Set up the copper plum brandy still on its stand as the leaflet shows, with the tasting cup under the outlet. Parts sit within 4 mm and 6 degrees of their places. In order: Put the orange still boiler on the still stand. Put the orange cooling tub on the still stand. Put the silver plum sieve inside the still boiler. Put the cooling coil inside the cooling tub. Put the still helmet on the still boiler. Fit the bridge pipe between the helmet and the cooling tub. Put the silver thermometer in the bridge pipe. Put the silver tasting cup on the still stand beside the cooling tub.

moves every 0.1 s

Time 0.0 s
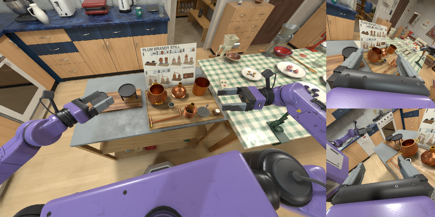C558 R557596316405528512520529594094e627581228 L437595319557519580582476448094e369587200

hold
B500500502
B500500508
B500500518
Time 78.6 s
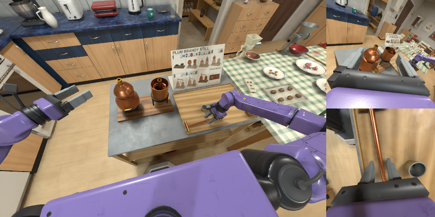C558 R572673330476597491467500594035e626581272 L420586318551519584585476454094e373596193

hold
hold
hold
hold
R500500500500500500466
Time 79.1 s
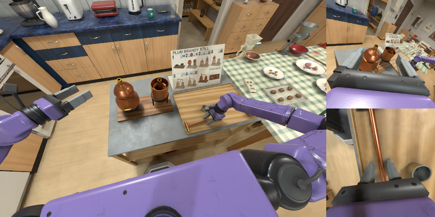C558 R572675329475597491467500594035e626581273 L420586318551519584585476454094e373596193

hold
hold
hold
R500495500
R500485500
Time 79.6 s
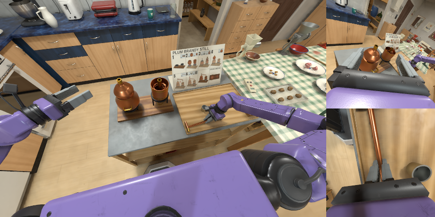C558 R572675329475597491467500594013e626581273 L420586318551519584585476454094e373596193

R498473500497502501500
R495465499492507502500
R489461498487511504500
R485459498484514505500
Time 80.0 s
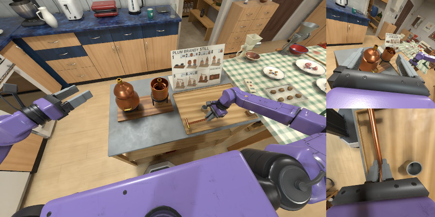C558 R571666329474596488471504596013e627581271 L420586318551519584585476454094e373596193

R481457499482515506500
R478455499481516506500
R475452499482516506500
R473450499482516506500
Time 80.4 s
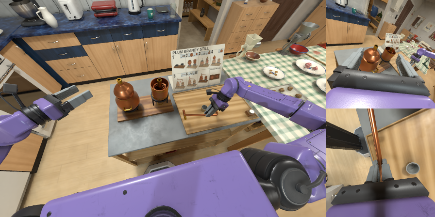C558 R563650329463589473490525596013e626579274 L420586318551519584585476454094e373596193

R472447499482515506500 L503496502499500500500
R471446500482515507500 L509490507498499499500
R470445500482515507500 L517482514494498497496
R469444500482516507500 L524475521488496495500
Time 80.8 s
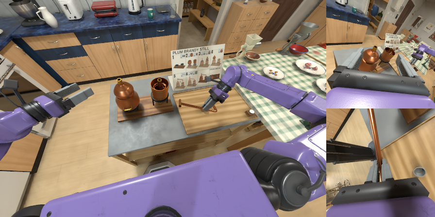C558 R554632329452580463504544590013e624576278 L422583320550521584586473455090e371591196

R468442500481516506500 L530472523484494493491
R468441501482516506500e496493510 L534471522481493492500
R468441501482516506500 L537473518480492491489
R468442501482516507500 L540474514479492491500
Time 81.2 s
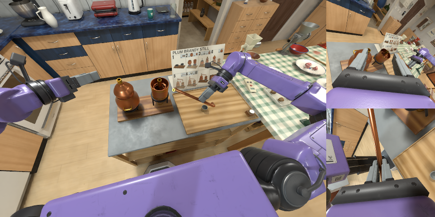C558 R544615329441569458516560578013e623573282 L431575327547532582585460466071e366572212

R468442501482516507500 L543476510479492491490
R468443501482516507500 L546476508479493491500
R469444502482516507500 L549478507479493490490
R469445502482516507500 L552478505479493490500
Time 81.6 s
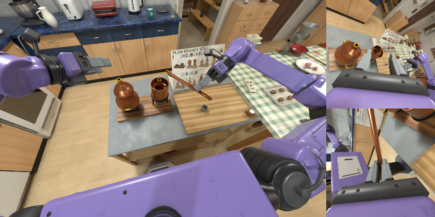C558 R532593329427554458525578557013e621570284 L448566332545548576582443488050e370551226

R470448502482516507500 L554480504479492491493
R471450502482516507500 L557480503479493491500
R472454502482516507500 L559481503479493491497
R473457503482516507500 L562483503479493491500
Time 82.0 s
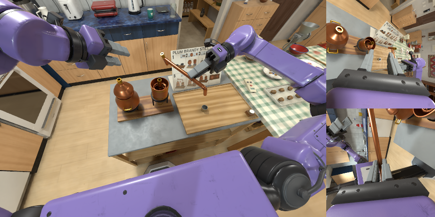C558 R522576329417540462527590535013e620567286 L466559333544561566575435510040e382535239

R472462503483515506500 L563485504480493491500
R471468503485514506500 L563489505480493491500
R471474503489511504500 L558494508481494491500
R473480503494507503500 L550501512483494492500
